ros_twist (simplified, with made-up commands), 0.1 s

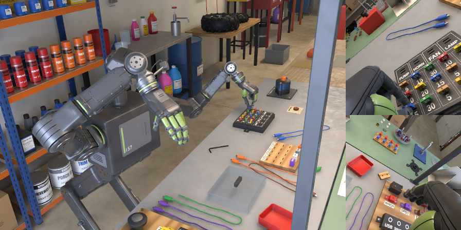R 420 -142 1185, 0 0 -100, 100 0 0, 96, tips 15 -12 123, 21 106 124, 4 106 125, -13 107 122, -28 104 102. L 234 681 916, 5 1 -100, -98 -21 -5, 0, tips 15 -39 124, 17 -55 125, 7 -45 63, -10 -43 56, -22 -42 51. Base. Camera 1031 -797 1676, -61 67 -44, 76 65 -5

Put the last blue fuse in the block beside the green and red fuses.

right_twist: {linear: {x: 0.000, y: 0.000, z: 0.000}, angular: {x: 0.00, y: 0.00, z: 0.00}}
right_gripper: {position: 0.096}
right_thumb: {thumb_x: 0.000, thumb_y: 0.000, thumb_z: 0.000}
right_index: {index_x: 0.000, index_y: 0.000, index_z: 0.000}
right_middle: {middle_x: 0.000, middle_y: 0.000, middle_z: 0.000}
right_ring: {ring_x: 0.000, ring_y: 0.000, ring_z: 0.000}
right_little: {little_x: 0.000, little_y: 0.000, little_z: 0.000}
left_twist: {linear: {x: -0.004, y: 0.003, z: -0.015}, angular: {x: 0.08, y: -0.17, z: 0.26}}
left_gripper: {position: 0.000}
left_thumb: {thumb_x: 0.021, thumb_y: 0.009, thumb_z: 0.007}
left_index: {index_x: 0.000, index_y: 0.000, index_z: 0.000}
left_middle: {middle_x: 0.000, middle_y: 0.000, middle_z: 0.000}
left_ring: {ring_x: 0.000, ring_y: 0.000, ring_z: 0.000}
left_little: {little_x: 0.000, little_y: 0.000, little_z: 0.000}
cmd_vel: {linear: {x: 0.000, y: 0.000}, angular: {z: 0.00}}
